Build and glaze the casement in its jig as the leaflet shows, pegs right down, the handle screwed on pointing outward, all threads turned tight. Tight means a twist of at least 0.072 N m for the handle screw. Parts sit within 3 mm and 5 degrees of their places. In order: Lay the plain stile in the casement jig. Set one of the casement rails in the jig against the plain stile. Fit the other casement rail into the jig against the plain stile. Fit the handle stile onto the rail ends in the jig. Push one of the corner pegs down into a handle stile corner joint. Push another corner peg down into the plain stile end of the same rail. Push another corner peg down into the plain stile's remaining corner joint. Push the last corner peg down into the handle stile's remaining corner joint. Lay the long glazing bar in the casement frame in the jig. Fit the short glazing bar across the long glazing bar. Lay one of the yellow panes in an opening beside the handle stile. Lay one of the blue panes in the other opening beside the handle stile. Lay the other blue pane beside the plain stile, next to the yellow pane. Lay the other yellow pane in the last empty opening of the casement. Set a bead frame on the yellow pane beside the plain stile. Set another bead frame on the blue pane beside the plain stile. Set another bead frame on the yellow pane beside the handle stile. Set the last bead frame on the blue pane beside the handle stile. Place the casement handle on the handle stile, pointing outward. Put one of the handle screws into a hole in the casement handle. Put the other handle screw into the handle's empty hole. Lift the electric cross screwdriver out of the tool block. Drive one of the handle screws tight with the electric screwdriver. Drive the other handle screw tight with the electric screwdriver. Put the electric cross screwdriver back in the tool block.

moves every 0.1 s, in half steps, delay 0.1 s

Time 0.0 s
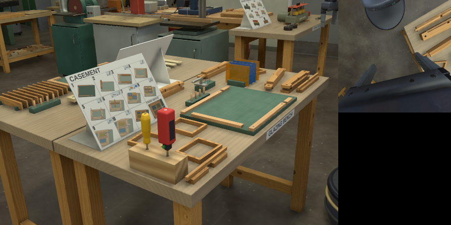C522 R714594786501600500425500434110e774539725

hold
R500496500
R500486500e500486500
R502472499e500472500
R502460499e500462500
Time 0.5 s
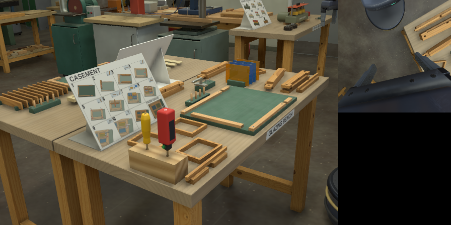C522 R714592786501600500425500434110e774538725

R502452499e500460500
R502450501e500458500
R502456501e500458500
R500456500e500458500
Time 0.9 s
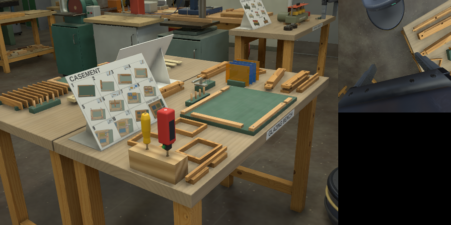C522 R715581786500600500425500434110e774529725

R500456500e500458500
R502458499e500458500
R502460499e500458500
R502462499e500460500
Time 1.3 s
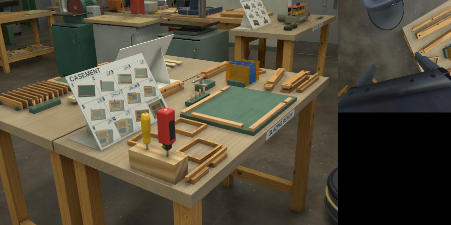C522 R714572786501600500425500434110e774520725

R502460501e500460500
R502458501e500458500
R500458500e500458500
R500460500e500458500
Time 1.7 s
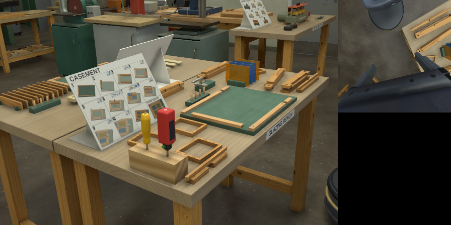C522 R715563786501600500425500434110e774511725

R502466499e500458500
R502478499e500466500
hold
hold
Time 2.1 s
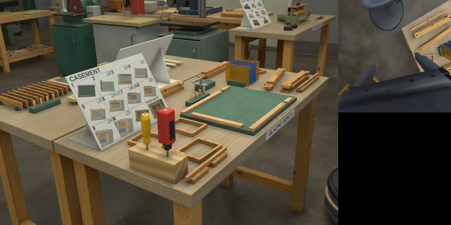C522 R714557785501600500425500434110e774502725

hold
hold
hold
R490516488500508500460
R476538476500518500460
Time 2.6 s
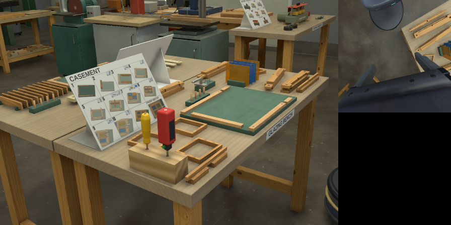C522 R714557785501600500425500434110e774502725

R461560461500528500460
R449576448500534500460
R446584443500538500467
R446586443501540502500
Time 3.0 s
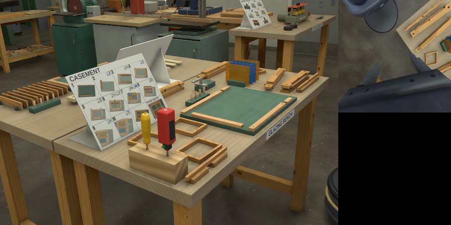C522 R706570777501600500413501450080e772502725

R443590442499540502500
R443586442499540502500
R443588440501540502500
R443588440500540500500
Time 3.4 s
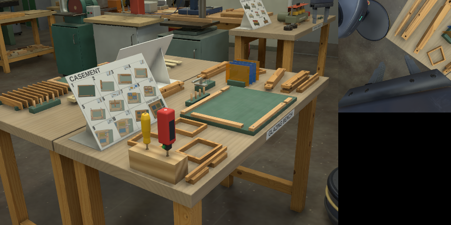C522 R694589765501600500402501478056e765503728

R443588442498540501500
R444586444499540502500
R444586444501540502500
R443586442501540502500
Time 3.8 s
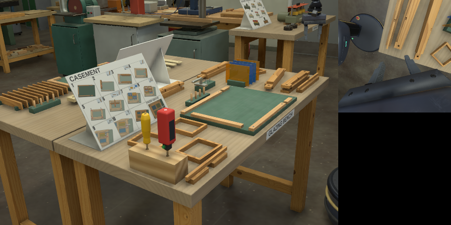C522 R681608752501600500400501508056e751506730

R443586442499540502500
R444586444499540502500
R446582445499538502500
R452572451501532502500
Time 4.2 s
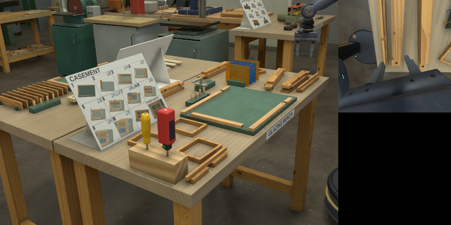C522 R668628739501600500407501538056e732514728

R461560459501528502500
R468548468499522502500
R479532479498516501500
R488520487500510500500
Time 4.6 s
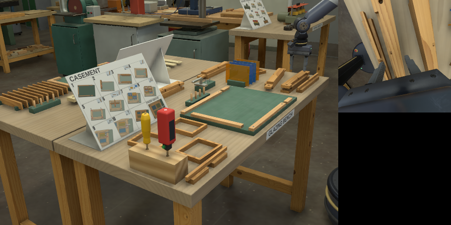C522 R659642730501600500418500557056e720523725

R494508493
hold
R502498501
hold
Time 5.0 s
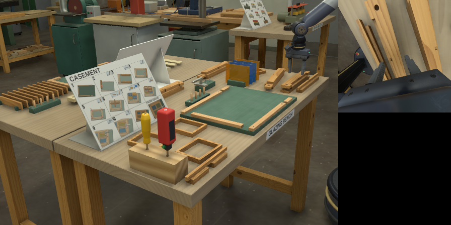C522 R657645728501600500420500560056e717525724

hold
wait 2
R504496501
hold
hold
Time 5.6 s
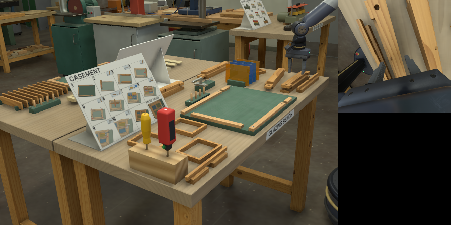C522 R658644728501600500420500560056e717525724

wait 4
R502518499
R504536499
R504544499498502501500
R504542499
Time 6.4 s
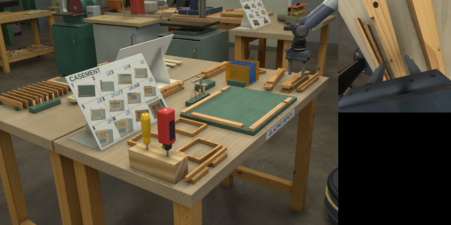C522 R658648728501600500420500560056e715527724

R502532499
R502522499
R502510499
hold
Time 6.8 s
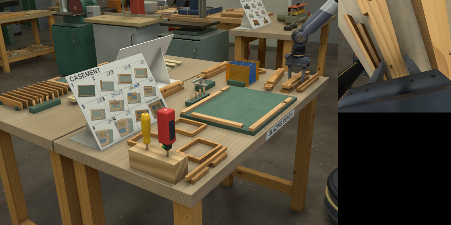C522 R658656728500600500421501561056e712531725

R502498501
R502498501501500502460
R502498501501500502460
R500498500500500500460
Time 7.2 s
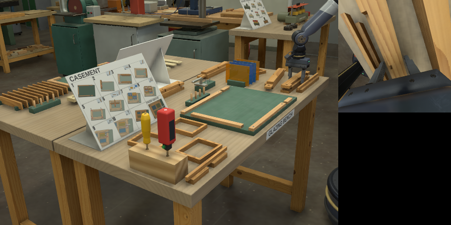C522 R658656728500600500421500561050e711531725

R500498500500500500460
R502498499500500500490
R502498499500500500490
R502498501500500500490
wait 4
R502480499
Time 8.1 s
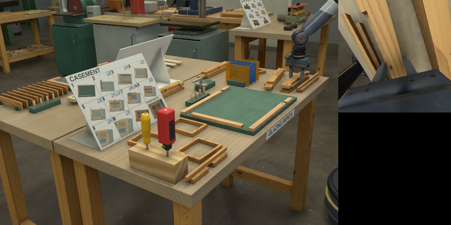C522 R658656728500600500421500561045e711531725

R502460499
R502446499
R502446501
R502458501
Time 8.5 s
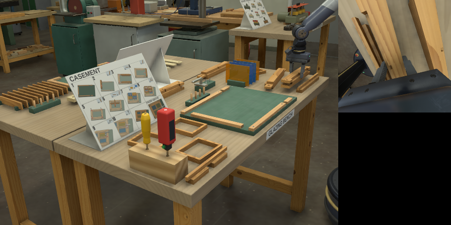C522 R658648728500600500421500561045e715527724

R502472499
R502486499
hold
R502498501
